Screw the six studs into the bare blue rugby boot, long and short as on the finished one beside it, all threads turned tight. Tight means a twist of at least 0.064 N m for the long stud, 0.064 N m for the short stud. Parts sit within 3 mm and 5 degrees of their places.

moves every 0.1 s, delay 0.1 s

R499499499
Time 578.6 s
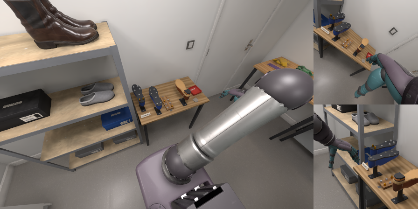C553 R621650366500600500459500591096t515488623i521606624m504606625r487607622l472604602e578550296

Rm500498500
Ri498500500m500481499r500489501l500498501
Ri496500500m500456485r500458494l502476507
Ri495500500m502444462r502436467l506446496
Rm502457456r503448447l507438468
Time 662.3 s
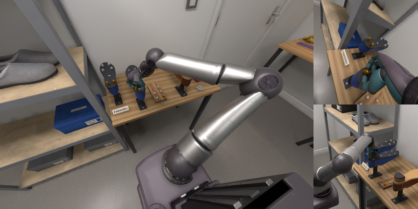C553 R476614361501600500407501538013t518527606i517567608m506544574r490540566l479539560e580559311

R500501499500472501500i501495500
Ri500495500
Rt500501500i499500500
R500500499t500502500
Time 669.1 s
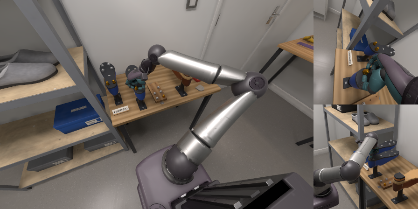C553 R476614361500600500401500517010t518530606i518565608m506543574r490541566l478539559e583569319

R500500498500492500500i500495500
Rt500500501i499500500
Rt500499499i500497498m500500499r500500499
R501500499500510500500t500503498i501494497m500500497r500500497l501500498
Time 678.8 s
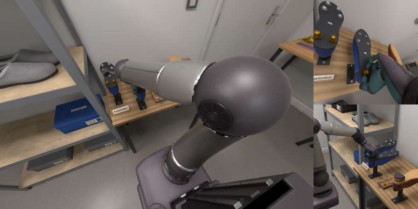C553 R477614361500600499507501600014t518527607i518567608m507543569r490540560l479538554e529528272

R499500500501437501500r500500502
R500500501501438501500i500499500r500500502l500500502
R500500502500438501500m500500501r500500502
R499500502500437500500m500500501
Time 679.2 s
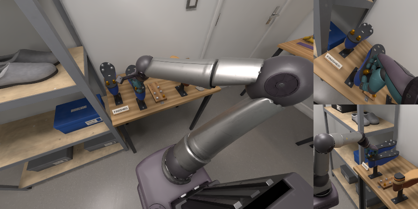C553 R477614361500600500441501581013t518527607i518567607m506543573r490540564l479538558e563538290

R499501501500437500500r500500502l500501501
R499502500500437500500t500502499i500498500r500501502e527590580
R499502500500450501500t500505499i500495500
R500501500500468501500t500505500
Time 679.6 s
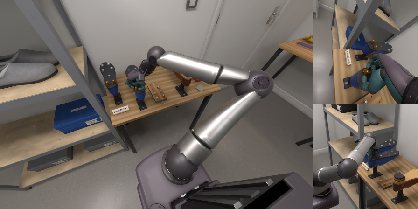C553 R476614361501600500405501532013t518527607i518566608m506543574r491540566l479539559e582565316

R500500499i501495500
Ri501495500
Rt500501500i500500499
Rt500498499i500499499
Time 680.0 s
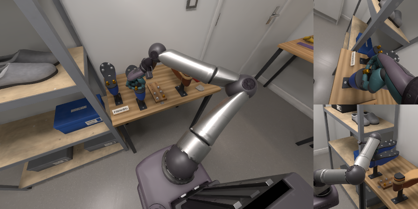C553 R476615361500600500400500505006t518532607i518561608m506543574r491540566l479539559e583576325

R501500499500515500500t500502498i500495498m500500498r499500498l500500499
R501499499500535500500t500506496i501491496m500500497r500500497l500500497
R502499498500552500500t501508497i502491496l501500497
R502499498501559500500t501508497i502490495m500500497r500500497e471416424
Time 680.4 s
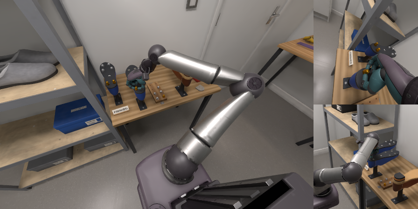C553 R476615361501600500403501526005t517533605i518561608m506543572r490540564l478539558e583571321

R502500498501562501500i502489495m500500497r500500497l501501498
R501500497501562501500m500500497l500500498
R501500497501563501500i502489494m500500497r500500497l500500498
R501501498501565500500m500500497r500500497l500500498
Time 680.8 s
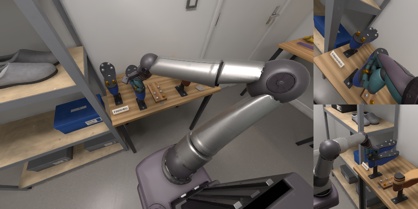C553 R477614361501600500434501575004t518533606i518561609m506543569r490540561l479540555e571544296

R500501498501566500500m500500497l500501498
R500501498501568500500m500500497r500501497l500501498
R500501498501568500500
R500500498501569500500m500501498l500501498e375508460
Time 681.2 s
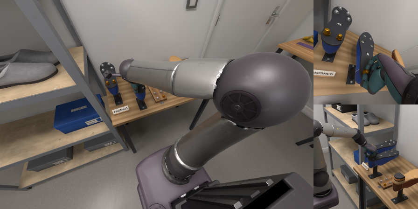C553 R477614361500600499509501600004t518533606i518560608m506543565r491541558l479541552e537529275

R499500498501561500500t500505498i501494497m500501499l500500499e395515476
R499501499501542500500t500501500i500499500m500500501r500500501l500500501
Rt500498500i500502500
Rt501496500i500504500
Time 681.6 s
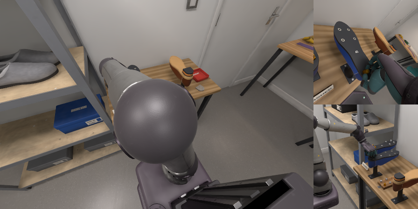C553 R477615360500600500562500578005t517533606i518561609m506544564r491541557l478541551e504531265

Rt500494500i499507500m500500502r500499502l500500501
Rt500494500i499507499m500500505l501498503
Rt499498501m500500506
Rm500500506r499501504l500499502
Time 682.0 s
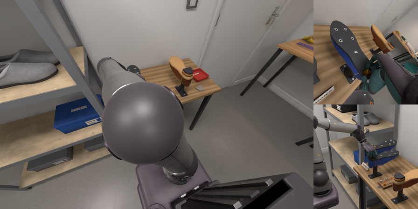C553 R477615360500600500568500574014t518526606i517567607m506543568r491540560l479540554e501532265

Rt500501500m500500505r499500505l500500502
R501499500500492500500i499502500r500500506l500500504
R502499500500473500500t500504499i500498500m500500501r500500503e546489506
R502498501500455500500t500507498i501494499m500500497r500501498l500501500
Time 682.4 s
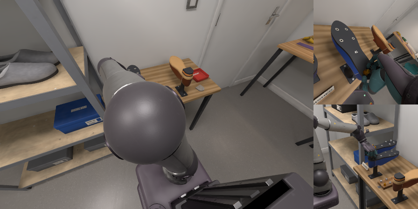C553 R477615360500600500565500576015t517527606i517569607m506543574r490540565l479539558e501532265

R502499501500443500500t500509497i501491497r500500497l501500497
R501500501500438500500t501507497i501493497m500500497r500500497l501501497
R500501501500436500500t500496501i500503502m500500502r500500502l500500502
R500500502500435501500t500494501i499505503r500500502
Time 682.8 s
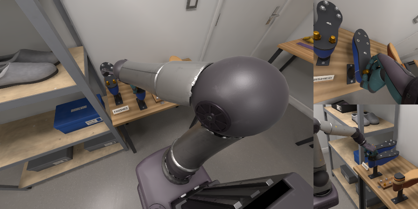C553 R477614361501600500509500600006t518532605i518562605m506543570r490540563l479540556e529528272

R500500501500436501500t499493502i499505503l500499503
R499500501500437501500t499497501m500500502r500500502e597554568
R499501501501439500500t499500500
R499501501501439500500t500501500r500500501
